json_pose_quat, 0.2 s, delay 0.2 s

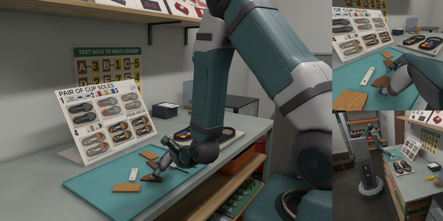R -51 -460 32, 34 -62 -71, -88 -48 0, 31, tips 15 15 124, 15 77 125, 6 44 66. Base. Camera 486 18 422, -76 -61 -25, -62 78 0
{"arm": {"position": [-0.051, -0.460, 0.032], "rotation": [0.194, 0.796, -0.470, 0.328], "gripper": 0.031, "thumb": [0.015, 0.015, 0.124], "index": [0.015, 0.077, 0.125], "middle": [0.006, 0.044, 0.066]}, "base": [0.000, 0.000, 0.000]}

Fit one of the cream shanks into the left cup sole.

{"arm": {"position": [-0.051, -0.460, 0.041], "gripper": 0.030, "index": [0.015, 0.078, 0.125], "middle": [0.006, 0.044, 0.073]}}
